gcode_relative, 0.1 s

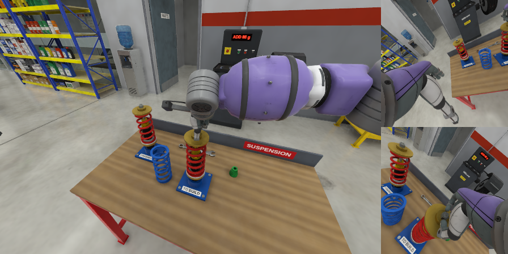R 557 -24 301, 0 0 -100, 99 -11 0, 14, tips 17 26 106, 17 68 108, 7 44 74, -10 40 66. L 348 425 425, 0 0 -100, -100 0 0, 96, tips 15 12 123, 21 -106 124, 4 -106 125, -13 -107 122. Base. Head 0 36. Camera 176 0 605, 81 0 -58, 0 -100 0

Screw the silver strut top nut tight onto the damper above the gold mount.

T1 G91 G1 X0.0 Y0.0 Z0.0 A0.0 B0.0 C0.0 S8.4
T1 M100 (thumb) 0.0 2.0 0.0
T1 M100 (index) 1.0 -2.0 0.0
